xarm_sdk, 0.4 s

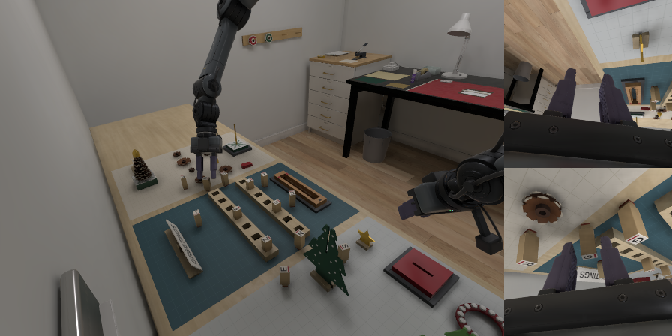R 455 -275 50, 36 45 -82, -78 62 0, 33. L 196 236 109, -28 -50 -82, 87 -50 1, 33. Base. Camera 697 416 505, -44 -73 -52, -83 55 -7
right.set_servo_cartesian([454.9, -275.3, 49.6, 179.9, 34.8, -128.6])
right.set_gripper_position(302)
left.set_servo_cartesian([195.8, 236.1, 108.6, 179.6, 35.0, 59.9])
left.set_gripper_position(296)
base.move(0.0, 0.0, 0.0)

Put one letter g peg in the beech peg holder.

right.set_servo_cartesian([457.1, -272.7, 41.2, 180.1, 34.8, -128.6])
right.set_gripper_position(4)
left.set_servo_cartesian([195.7, 236.1, 108.7, 179.6, 35.1, 59.9])
